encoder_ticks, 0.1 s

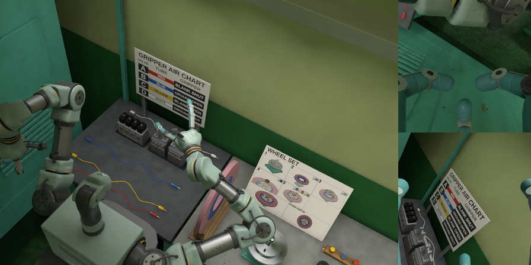R joints 98 41 -55 128 -140 64 -61, 484 -18 590, 66 75 -7, 75 -64 13, 142, tips 0 -82 147, 71 41 147, -71 41 147. L joints 131 16 0 119 -34 140 5, 32 323 563, -6 16 -99, -43 -89 -12, 29, tips 0 22 133, 20 -11 133, -19 -11 133. Torso joints 393. Base. Camera -321 -472 1637, 58 27 -77, 52 -85 9
3158,2518,1419,3507,458,2778,1353,142,0,-82,147,71,41,147,-71,41,147,3535,2233,2043,3404,1667,3646,2103,29,0,22,133,20,-11,133,-19,-11,133,393,0,0,2048

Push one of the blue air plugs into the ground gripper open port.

3158,2518,1419,3506,459,2778,1353,142,0,-82,147,71,41,147,-71,41,147,3507,2280,1895,3397,1631,3638,2034,29,0,22,133,20,-12,133,-20,-11,133,393,0,0,2048
